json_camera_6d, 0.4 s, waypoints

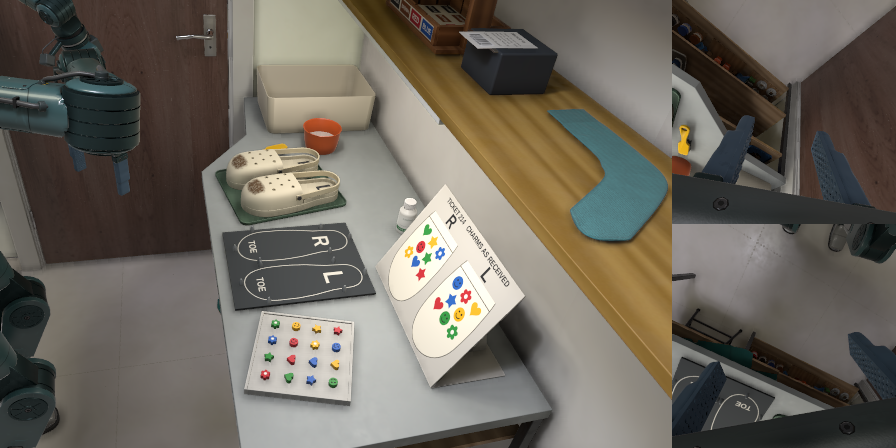R -439 -91 1059, -10 79 60, -83 -40 38, 110. L -586 -349 1412, 15 60 79, -71 -49 50, 52. Base. Camera 868, 10 -79 -61
{"right": {"position": [-0.439, -0.091, 1.059], "rotation": [-0.545, 0.465, -0.698, -0.833, -0.400, 0.383], "gripper": 0.110}, "left": {"position": [-0.586, -0.349, 1.412], "rotation": [-0.686, 0.634, -0.356, -0.713, -0.488, 0.504], "gripper": 0.052}, "base": [0.000, 0.000, 0.000]}

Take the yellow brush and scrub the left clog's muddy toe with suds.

{"right": {"position": [-0.485, -0.050, 1.081], "rotation": [-0.423, 0.519, -0.742, -0.900, -0.333, 0.280], "gripper": 0.110}, "left": {"position": [-0.661, -0.298, 1.500], "rotation": [-0.539, 0.795, -0.279, -0.821, -0.420, 0.387], "gripper": 0.052}, "base": [0.000, 0.000, 0.000]}
